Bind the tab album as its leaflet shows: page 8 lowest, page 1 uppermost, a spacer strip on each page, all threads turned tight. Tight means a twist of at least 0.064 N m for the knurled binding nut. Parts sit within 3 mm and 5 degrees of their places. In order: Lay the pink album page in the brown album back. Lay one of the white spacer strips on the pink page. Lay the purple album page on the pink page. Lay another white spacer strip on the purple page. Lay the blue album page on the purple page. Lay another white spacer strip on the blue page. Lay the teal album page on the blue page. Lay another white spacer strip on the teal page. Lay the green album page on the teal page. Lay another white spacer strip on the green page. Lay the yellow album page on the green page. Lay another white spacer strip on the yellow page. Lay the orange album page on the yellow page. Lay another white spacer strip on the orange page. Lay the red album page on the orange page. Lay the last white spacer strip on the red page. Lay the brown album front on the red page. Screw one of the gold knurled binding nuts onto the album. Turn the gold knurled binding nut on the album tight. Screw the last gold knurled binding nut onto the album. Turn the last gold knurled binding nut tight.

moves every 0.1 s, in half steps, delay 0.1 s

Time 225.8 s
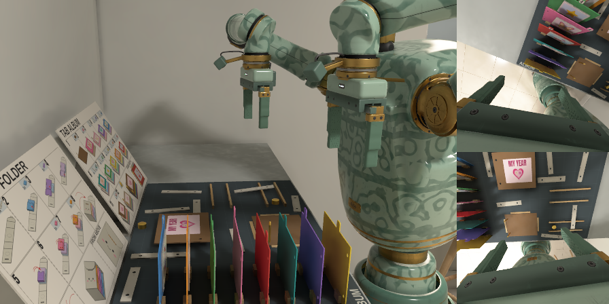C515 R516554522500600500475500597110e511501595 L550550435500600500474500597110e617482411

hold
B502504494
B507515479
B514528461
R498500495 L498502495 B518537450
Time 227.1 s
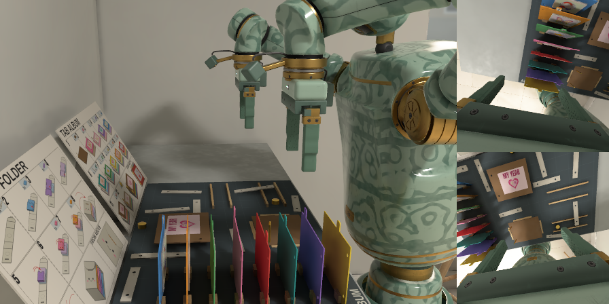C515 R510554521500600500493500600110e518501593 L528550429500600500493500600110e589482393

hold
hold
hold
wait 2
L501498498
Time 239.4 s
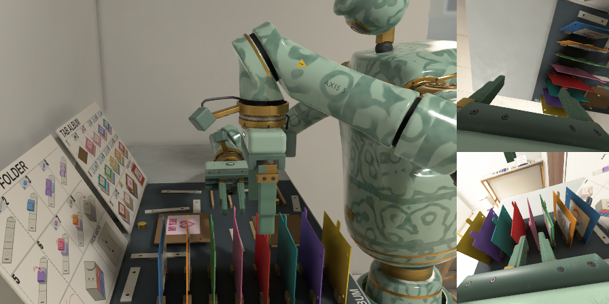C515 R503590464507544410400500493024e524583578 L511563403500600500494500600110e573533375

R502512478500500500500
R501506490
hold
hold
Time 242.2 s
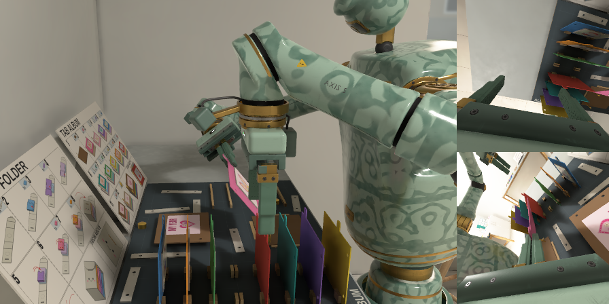C515 R504579512533540414429570505001e530567617 L511563403500600500494500600110e573533375

R539526539514508445500
R539530539514506445500
R539534539514506445500
R537538539514506445500
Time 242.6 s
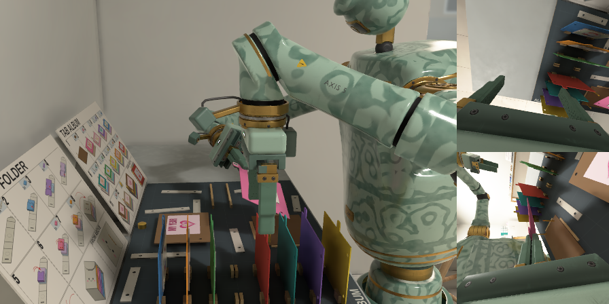C515 R513585520543533416463591516001e536567623 L511563403500600500494500600110e573533375

R536538537514506449500
R528534528511504461500
R517522517506502474500e518516505
R509512509e512516501
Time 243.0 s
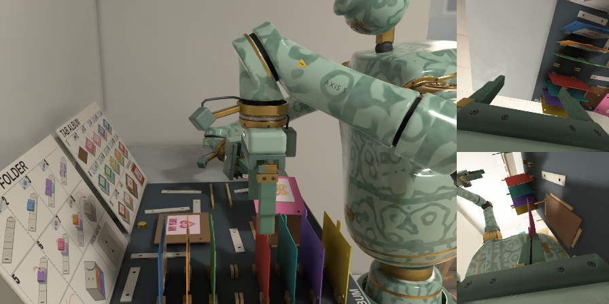C515 R520593527550524417497597525001e541569626 L511563403500600500494500600110e573533375

R504504502500500496500
hold
hold
hold
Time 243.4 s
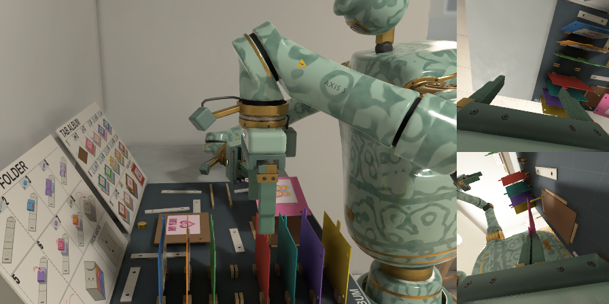C515 R520594527550523417499597526001e542570626 L511563403500600500494500600110e573533375

R503500488
R508502478
R508504476500502500500
R505506484
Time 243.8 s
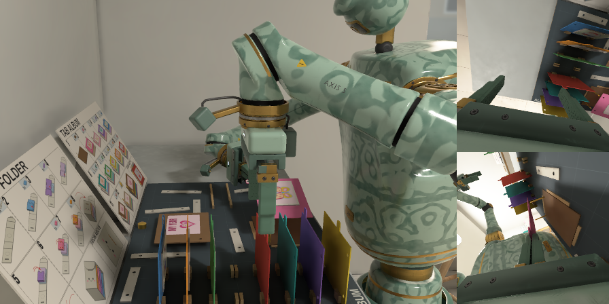C515 R521594524550523416499597526001e541571624 L511563403500600500494500600110e573533375

R503506492
R500506496
R500510498
R502514500
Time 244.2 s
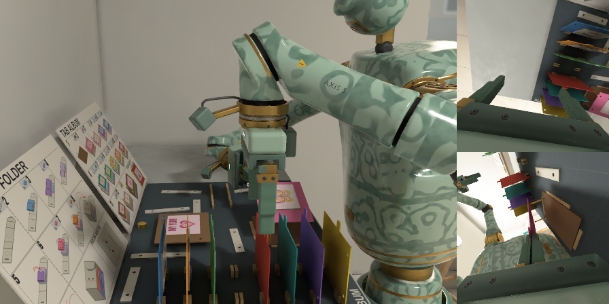C515 R521596523549523416499597526001e541573623 L511563403500600500494500600110e573533375

R502518500
R500518500
R500510500
hold
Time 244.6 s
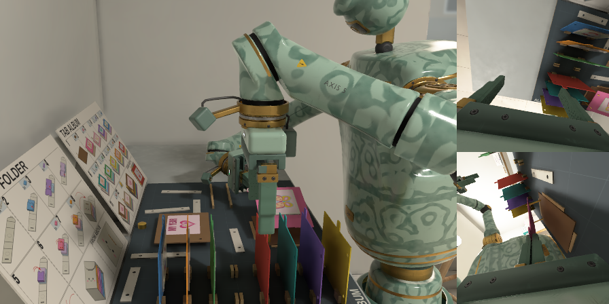C515 R521599523549523416499597525001e541574622 L511563403500600500494500600110e573533375

R502500500
hold
R500502500502500500500
R500514498506500500500
R500526496512500501500
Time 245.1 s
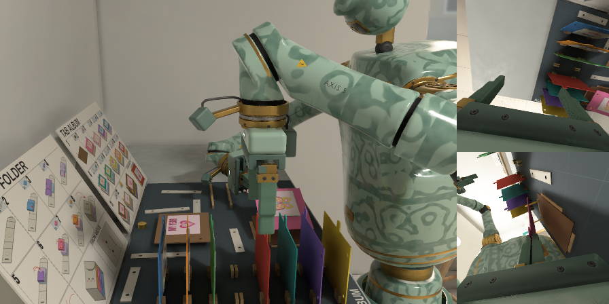C515 R521601522549525417499596527001e541574622 L511563403500600500494500600110e573533375

R502526494512500501500
R502518496508500501500
R502510498504500500500
R500504500502500500500
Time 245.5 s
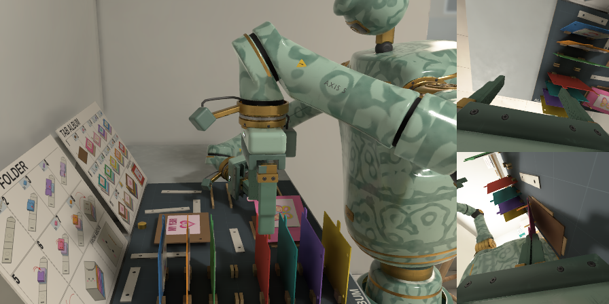C515 R521605522549530418498594533001e540574621 L511563403500600500494500600110e573533375

hold
hold
R500508502512506505529
R502520502526510508500
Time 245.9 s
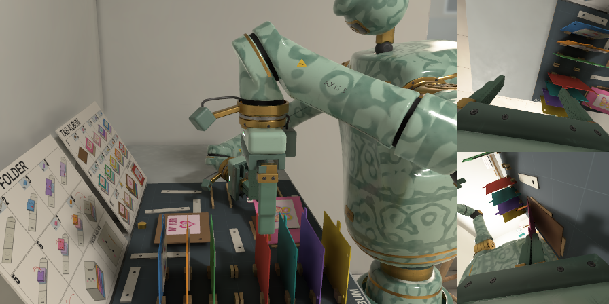C515 R521606522548533419498593536001e540574622 L511563403500600500494500600110e573533375

R502532504539514511500
R499534508543516513500
R496522522529512510500
R498504532512504505500
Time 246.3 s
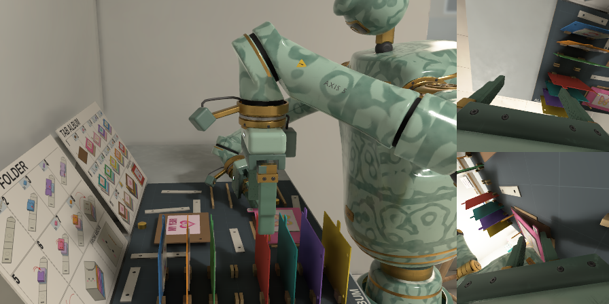C515 R521612525537557427496580560030e539568625 L511563403500600500494500600110e573533375

R497478540504496506500
R496456534503488510500
R492464505509474519500
R490482473512460527500
